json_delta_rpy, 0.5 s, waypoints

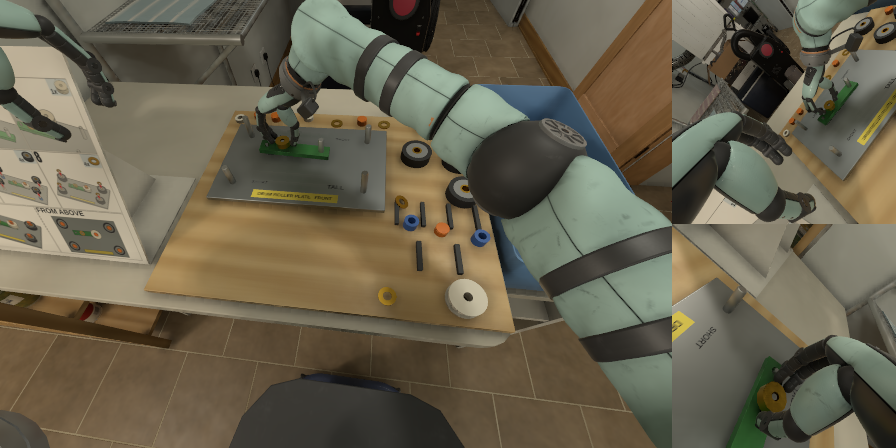R 605 176 59, 0 0 -100, 19 98 0, 32, tips 12 17 104, 18 61 105, 3 62 105. L 418 299 243, 0 0 -100, -98 17 0, 42, tips 12 -12 104, 17 -66 105, 3 -67 105. Base. Head 7 42. Camera 224 12 393, 51 9 -85, 12 -99 -4

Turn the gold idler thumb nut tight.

{"right": {"position": {"x": -0.7, "y": 0.8, "z": -1.4}, "rotation": {"roll": 0.1, "pitch": -0.2, "yaw": 10.9}, "grip": 0.40, "thumb": {"thumb_x": 0.2, "thumb_y": -0.2, "thumb_z": 0.0}, "index": {"index_x": 0.0, "index_y": -0.6, "index_z": 0.3}, "middle": {"middle_x": 0.0, "middle_y": -0.5, "middle_z": 0.1}}, "left": {"position": {"x": -0.3, "y": 0.0, "z": 0.1}, "grip": 0.53, "thumb": {"thumb_x": 0.1, "thumb_y": 0.2, "thumb_z": 0.0}, "index": {"index_x": 0.0, "index_y": 0.7, "index_z": -0.1}}, "base": {"forward": 0.1, "left": 0.0, "turn_left": 0.0}}
